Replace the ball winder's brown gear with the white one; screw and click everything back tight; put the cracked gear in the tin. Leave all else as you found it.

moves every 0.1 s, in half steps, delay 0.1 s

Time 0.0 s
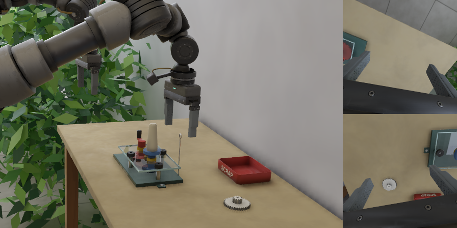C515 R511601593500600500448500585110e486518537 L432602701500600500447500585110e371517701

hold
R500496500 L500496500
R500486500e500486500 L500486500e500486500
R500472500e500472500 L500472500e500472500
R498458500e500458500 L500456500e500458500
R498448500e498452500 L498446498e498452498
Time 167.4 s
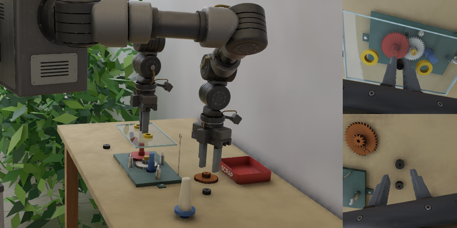C515 R534637611500600499570500429040e545531564 L485625659500600500535500406013e458527702

L512528469
L503526492
hold
hold
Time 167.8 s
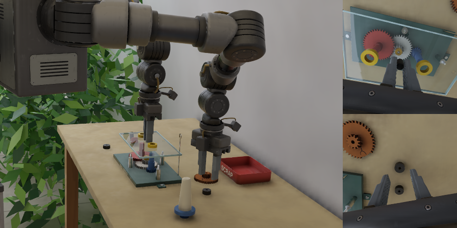C515 R534640611500600499570500429040e544533565 L488630653500600500535500406013e460532698

hold
hold
R500500500500498500500
R500500500
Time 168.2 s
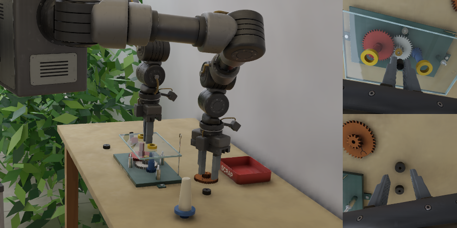C515 R534640611500600499570500429040e544533565 L488630653500600500535500406013e460531698

hold
L498498502
hold
hold
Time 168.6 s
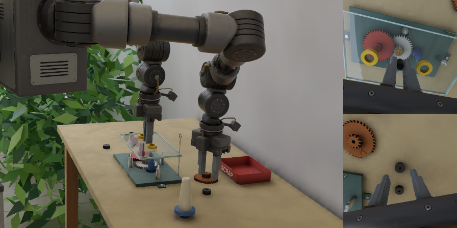C515 R534640611500600499571500429040e544533565 L487630654500600500535500406013e460531699

hold
L500510500
L500520498
L500524498
L500520500
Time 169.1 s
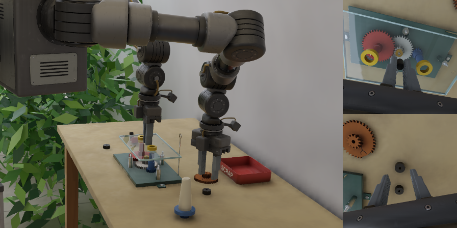C515 R534640611500600499571500429040e544533565 L487633653500600500535500406013e460534698

hold
hold
hold
L500506498
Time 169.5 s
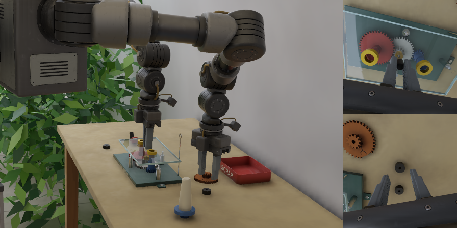C515 R534640611500600499571500429040e544533565 L488635653500600500535500406013e460535698

L500514498
L500518500
L500516500
L500516500
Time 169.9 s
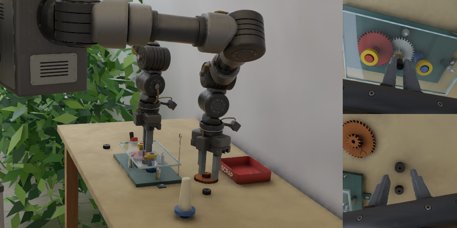C515 R534640611500600499571500429040e544533565 L488638653500600500535500406013e460537697

L498516500
L498512500
hold
hold
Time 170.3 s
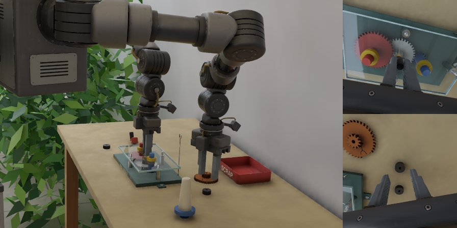C515 R534640611500600499571500429040e544533565 L487640653500600500535500406013e460539697

R500516500 L500502502500500500517
R498532500502502500500
R498548498
R500552498 L500500500
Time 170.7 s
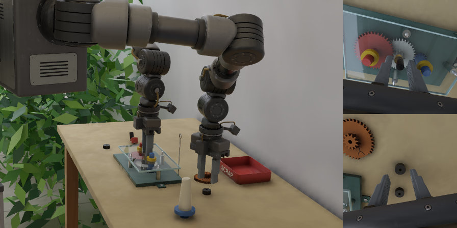C515 R534645611500600500570500429040e544537565 L487641653500600500535500406030e460539697

R498546498
R500534500500500500460
R500518500
hold
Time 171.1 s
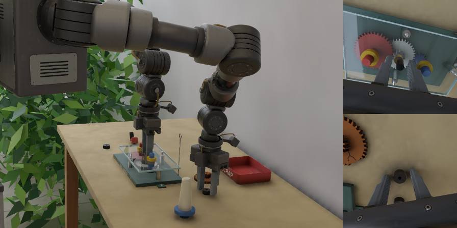C515 R533653611499600500570500429040e543542566 L487641653500600500535500406030e460539697

R500500500
hold
hold
L500496500
L500480500
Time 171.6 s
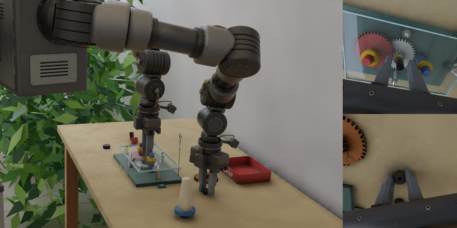C515 R533653611500600500570500429023e543542566 L487640653500600500535500406030e460539697

L498462502500498500500
L488448514500488500500e493458521
L474448531500472500510
L451464560500448500500
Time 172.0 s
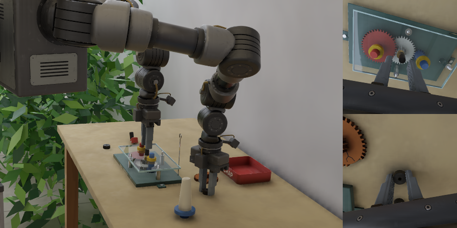C515 R533653611500600500570500429023e543542566 L485632656500600500543500410030e458532701

L432484585500426500500
L419500600498414500500
L415508605500406500500
L415512605500406500500e401512589
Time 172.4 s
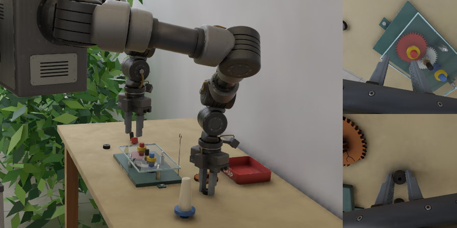C515 R533653611500600500570500429023e543542566 L473630672501600500580499439040e447533716

L415512601500406502500e393506584
L417514600500408502500e386506579
L424518592500416500500e392512562
L441526573500436500500
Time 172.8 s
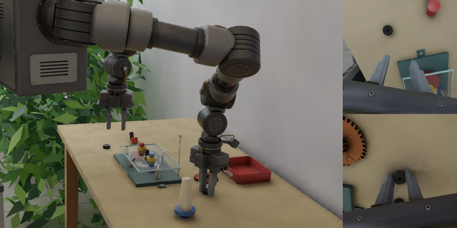C515 R533653611500600500570500429023e543542566 L455633694501600500600499505040e421535736

L461532547500458500500
L483534524500478500500
L495532507
L500520500
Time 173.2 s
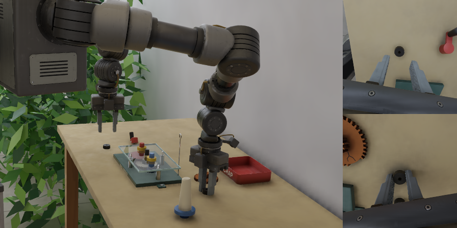C515 R533653611500600500570500429023e543542566 L450640701501600500597499526040e413540739

hold
hold
hold
hold
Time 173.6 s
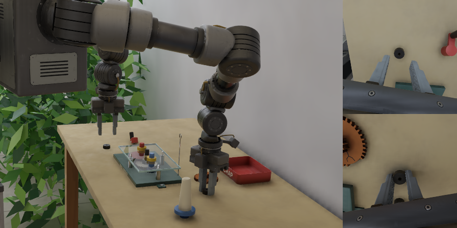C515 R533653611500600500570500429023e543542566 L449641701501600500597499525040e413541739

hold
hold
L502498498
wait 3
R500478500
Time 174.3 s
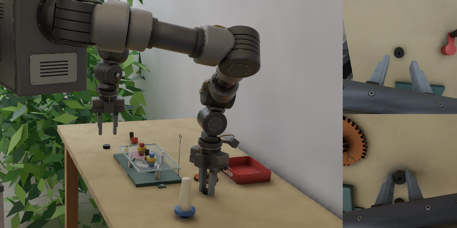C515 R533653611500600500570500429023e543542566 L450640700501600500597499525040e413541739

R500452500
R500424500
R498408500
R498398500500498500500e508422487
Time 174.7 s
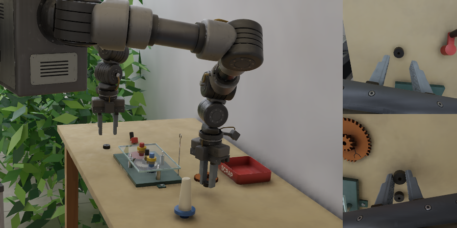C515 R533645611500600500570500429023e544537564 L450640701501600500597499525040e413541739

R495400503498492500500
R485406520498466500500
R472418539498436500500
R462436557500410500500 L500500500
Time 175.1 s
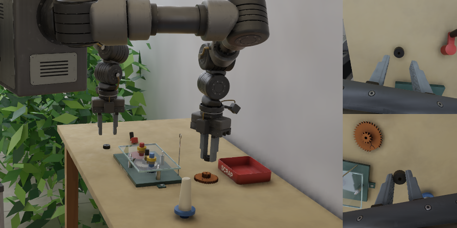C515 R532623613500600500580500440023e544519565 L450640700501600500597499525040e413541739

R455456564500396500500
R450470570500388500500e471462579
R448474571500382500500e464462584
R448476571500380500500e460466581
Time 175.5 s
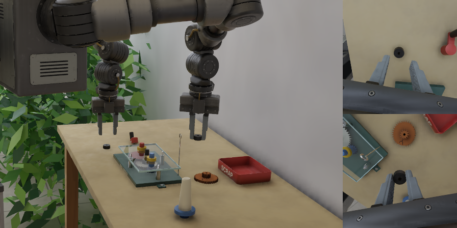C515 R523614626500600500600500507023e539511580 L450640700501600500597499525040e413540739

R448476571500380500500e457472579
R448478571500382500500e456470573
R450476572500380500500e449468574
R448480569500382502500e446468569
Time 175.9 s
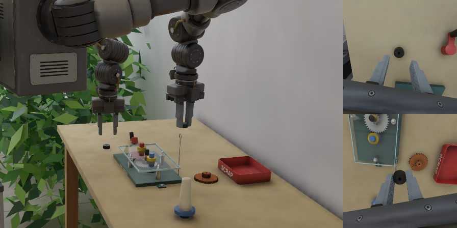C515 R512610640500600500563500578023e530505595 L450640700501600500597499525040e413540739

R450484572500382500500
R452500568500388500500
R457520559502402500500
R470552538502432500500
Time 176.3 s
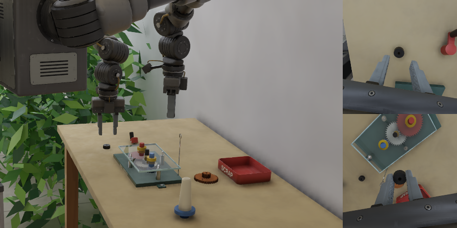C515 R503608654500600500489500599023e519502608 L450640700501600500597499525040e413541739

R485576520500464500500
R497590508500486500500
R502588500
R500570500
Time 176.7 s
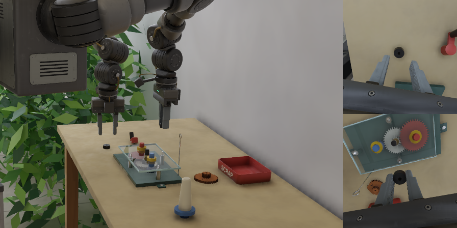C515 R500621658500600500466500594023e516511614 L450640700501600500597499525040e413541739

R500546500
R498524500
hold
hold
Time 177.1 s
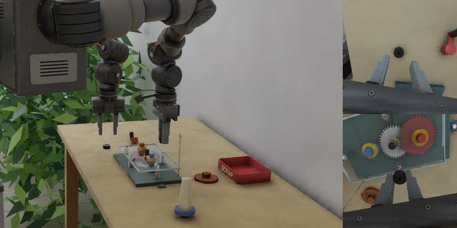C515 R500632658500600500466500594023e516519616 L450640700501600500597499525040e413540739

hold
R500514498
R499528496500498500500
R499532496
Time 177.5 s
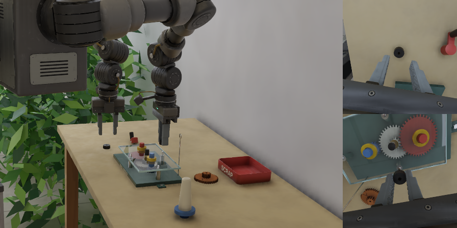C515 R499634658500600500465500594023e515522616 L450640700501600500597499525040e413541739

R500524498
R500520498
R500516500
R500510500
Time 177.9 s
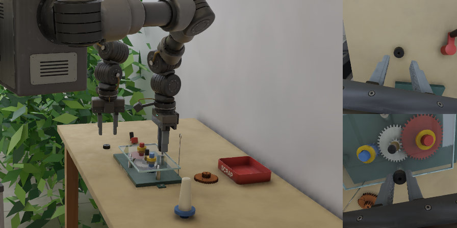C515 R499638658500600500465500594023e515524616 L450640700501600500597499525040e413541739

R500506498
R500502498
hold
hold
hold
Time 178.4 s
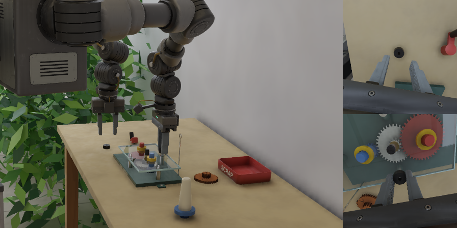C515 R500639658500600500465500594023e515526616 L450640700501600500597499525040e413541739

R498500498500550500500
R500500498500600500500e523542479
R500500498500628500500
R500500498500630500500
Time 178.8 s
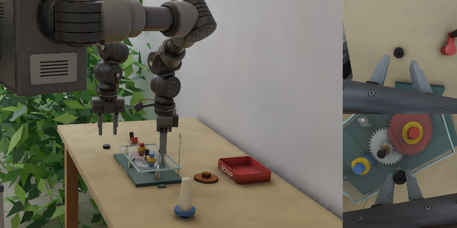C515 R500639658500600500506500600023e517529615 L450641701501600500597499525040e413541739

R500500498500632500500
R500500498500632500500
R500500498500632500500
R500500498502630500500
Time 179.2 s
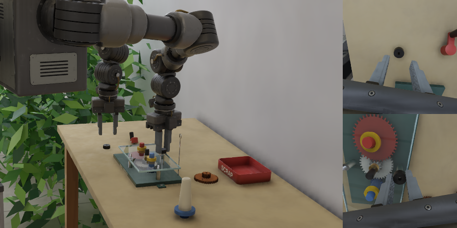C515 R500639658500600500588500548023e520539610 L450640701501600500597499525040e413541739

R500500498500630500500e506524487
R500500498500630500500
R500500498500632500500
R500500498500630500500e501526490
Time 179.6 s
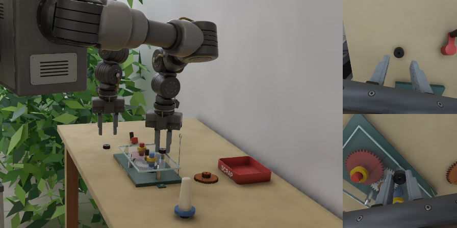C515 R499640658500600500593500462023e521545608 L450640701501600500597499525040e413541739

R500500498500630500500e501508496
R500500498500630500500e500504498
R500500498500632500500e500500502
R500500498500632500500e500496502
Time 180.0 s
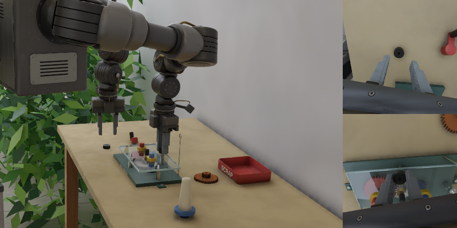C515 R499640658500600500539500408023e521546607 L450640700501600500597499525040e413541739

R500500498500630500500e500498502
R500500498500632500500e500498502
R500500498500630500500e500506498
R500500498500630500500e500500500
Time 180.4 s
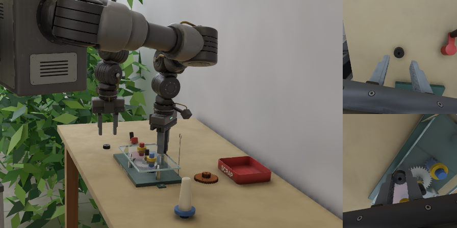C515 R499640658500600500443500418023e521546607 L450640700501600500597499525040e413541739

R500500498500630500500e500500500
R500500498500630500500e500500500
R500500498500630500500e500496502
R500500498500630500500
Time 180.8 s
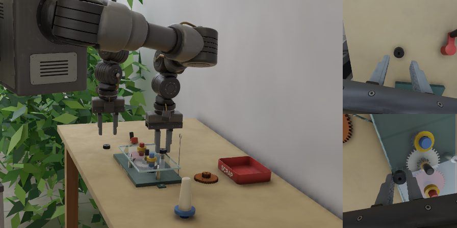C515 R499640658500600500402500481023e521547607 L450640701501600500597499525040e413541739

R500500498500630500500e500502500
R500500498500624500500
R500500498500582500500
R500500498500536500500
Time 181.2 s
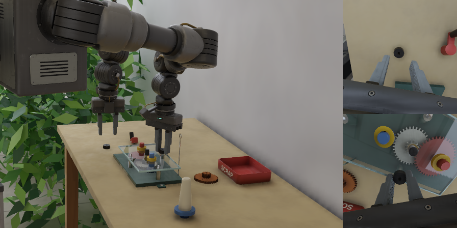C515 R500640658500600500423500564023e521548606 L450640700501600500597499525040e413541739

hold
hold
R500500498500500500510
hold
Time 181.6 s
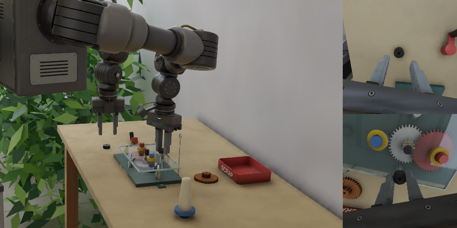C515 R500640658500600500426500567029e521549606 L450640700501600500597499525040e413541739

R500500498500498500500
hold
R498498502500490500500e499490504
R498498502500450500500e499480508
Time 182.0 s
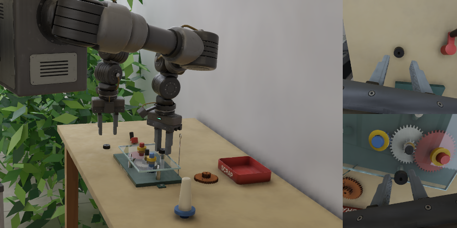C515 R500640658500600500424500565033e521548606 L450640700501600500597499525040e413541739

R500500500500406500500
R500500500500376500500
R500500500500370500500e496462516
R500498500500368500500
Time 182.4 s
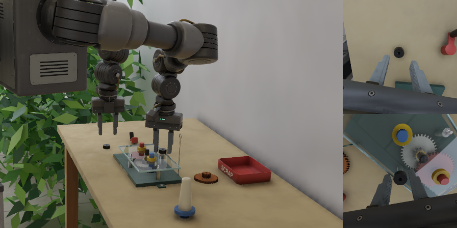C515 R499640658500600500400500497033e521542609 L450640700501600500597499525040e413541739

R500498498500370500500
R498498500500370500500
R500498500500370500500e490464517
R500500500500370500500
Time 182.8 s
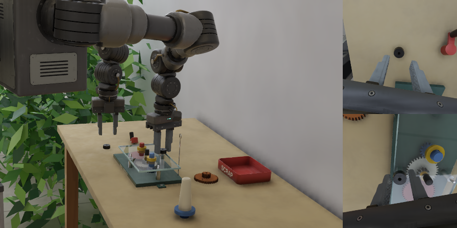C515 R499640658500600500431500428033e520537611 L450640700501600500597499525040e413541739

R500500500500370500500
R500500500500370500500e493482507
R500498498500370500500e500496502
R500498500500368500500e500500500
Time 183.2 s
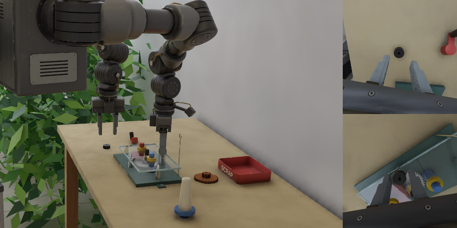C515 R499639658500600500523500403033e518531613 L450640700501600500597499525040e413541739

R500500500500368500500e498496500
R500500500500370500500e498496502
R500500500500370500500e500500500
R500500500500368500500e500500500
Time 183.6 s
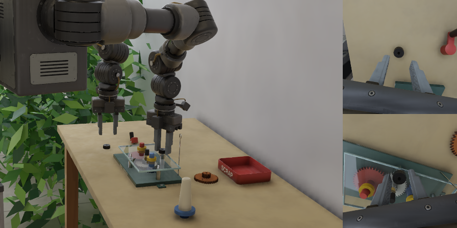C515 R500640658500600500590500457033e518531614 L450640700501600500597499525040e413541739

R500498500500368500500e503502496
R500500498500370500500e503502496
R500500498500368500500e503502496
R500500500500370500500e500500500
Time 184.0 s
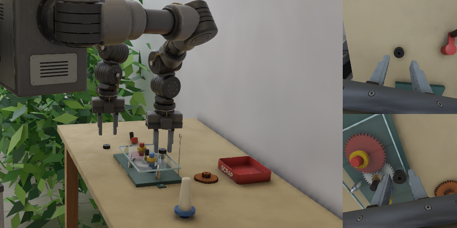C515 R500639658500600500590500544033e518531613 L450640700501600500597499525040e413541739

R500500500500370500500e498494502
R498500500500370500500e498494502
R500498500500370500500
R500500500500368500500
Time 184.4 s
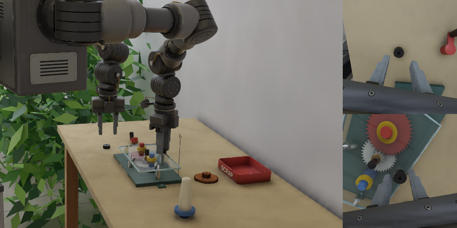C515 R499639658500600500523500597033e517530614 L450640700501600500597499525040e413541739

R500498500500376500467
R500498500500420500500
R500500500500466500500
R500500498
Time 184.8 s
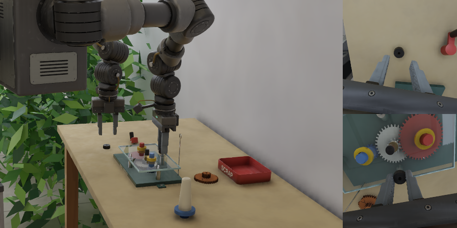C515 R499639658500600500466500594022e515525616 L450640700501600500597499525040e413541739

R500500498500508500500
R500500498500550500500
R500500498498596502500
R500500498500624502500
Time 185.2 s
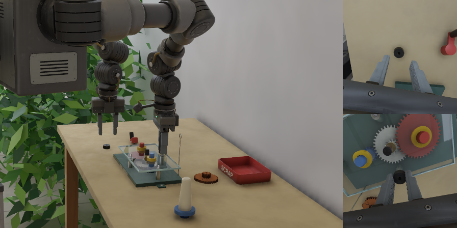C515 R499639658500600500495500600022e516528615 L450640701501600500597499525040e413541739

R500500498500632500500
R500500498500632500500
R500500498500630500500
R500500498500630500500
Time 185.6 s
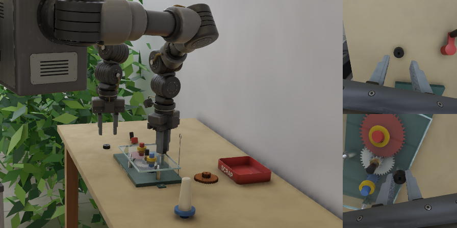C515 R499639658500600500575500567022e519535611 L450640701501600500597499525040e413541739

R500500498500630500500
R500500498500630500500
R500500498500632500500
R500500498500630500500
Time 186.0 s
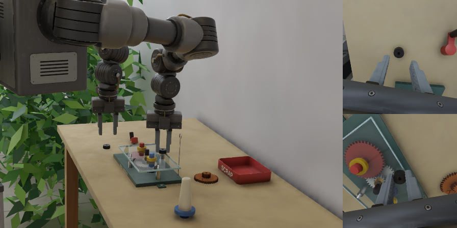C515 R499639658500600500599500484022e521542609 L450640701501600500597499525040e413541739

R500500498500632500500e504528486
R500500498502630500500e503514494
R500500498502630500500e502502498
R500500498502630500500e502500498
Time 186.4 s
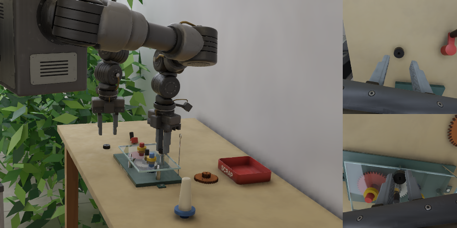C515 R499639658500600500559500419022e521546607 L450640701501600500597499525040e413541739

R500500498500630500500e500498500
R500500498500630500500e500500500
R500500498500630500500e500502498
R500500498500630500500e500502500
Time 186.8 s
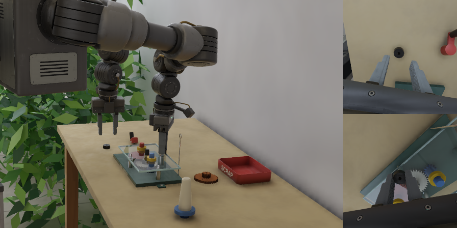C515 R499639658500600500474500403022e521546607 L450640700501600500597499525040e413541739

R500500498500632500500e500498502
R500500498500630500500e502496498
R500500498500630500500e500498502
R500500498500630500500e500502500
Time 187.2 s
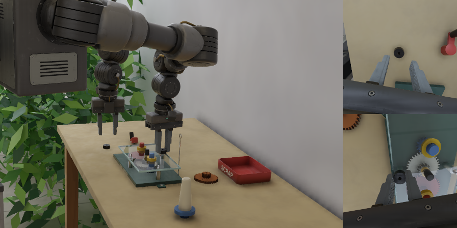C515 R499639658500600500408500460022e521546607 L450640700501600500597499525040e413541739

R500500498500630500500e500498500
R500500498500630500500
R500500498500622500500e501516494
R500500498500580500500
